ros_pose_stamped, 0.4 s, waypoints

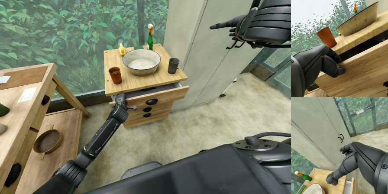R 454 -402 531, 92 7 -38, 4 -99 -9, 81, tips 13 -10 103, 18 89 104, 3 90 105, -11 90 102, -24 88 86. L 554 -2 110, 44 -22 -87, -90 -10 -43, 20, tips 12 -23 103, 14 -54 105, 3 -58 107, -11 -59 103, -23 -58 91. Camera 127 -22 655, 60 -17 -78, -27 -96 0
right_pose: {position: {x: 0.4536, y: -0.4023, z: 0.5310}, orientation: {x: -0.832, y: 0.009, z: -0.552, w: 0.051}}
right_gripper: {position: 0.0806}
right_thumb: {thumb_x: 0.0125, thumb_y: -0.0103, thumb_z: 0.1033}
right_index: {index_x: 0.0178, index_y: 0.0890, index_z: 0.1043}
right_middle: {middle_x: 0.0033, middle_y: 0.0896, middle_z: 0.1053}
right_ring: {ring_x: -0.0106, ring_y: 0.0899, ring_z: 0.1022}
right_little: {little_x: -0.0236, little_y: 0.0879, little_z: 0.0858}
left_pose: {position: {x: 0.5539, y: -0.0022, z: 0.1104}, orientation: {x: -0.702, y: 0.665, z: -0.243, w: 0.075}}
left_gripper: {position: 0.0199}
left_thumb: {thumb_x: 0.0124, thumb_y: -0.0234, thumb_z: 0.1033}
left_index: {index_x: 0.0143, index_y: -0.0541, index_z: 0.1055}
left_middle: {middle_x: 0.0029, middle_y: -0.0576, middle_z: 0.1066}
left_ring: {ring_x: -0.0107, ring_y: -0.0589, ring_z: 0.1026}
left_little: {little_x: -0.0231, little_y: -0.0583, little_z: 0.0915}

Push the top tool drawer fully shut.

right_pose: {position: {x: 0.4506, y: -0.4021, z: 0.5318}, orientation: {x: -0.831, y: 0.009, z: -0.553, w: 0.050}}
left_pose: {position: {x: 0.5037, y: -0.0027, z: 0.0654}, orientation: {x: -0.688, y: 0.645, z: -0.283, w: 0.176}}
left_gripper: {position: 0.0343}
left_thumb: {thumb_x: 0.0123, thumb_y: -0.0159, thumb_z: 0.1045}
left_index: {index_x: 0.0158, index_y: -0.0626, index_z: 0.1049}
left_middle: {middle_x: 0.0030, middle_y: -0.0639, middle_z: 0.1057}
left_ring: {ring_x: -0.0107, ring_y: -0.0651, ring_z: 0.1025}
left_little: {little_x: -0.0230, little_y: -0.0651, little_z: 0.0915}
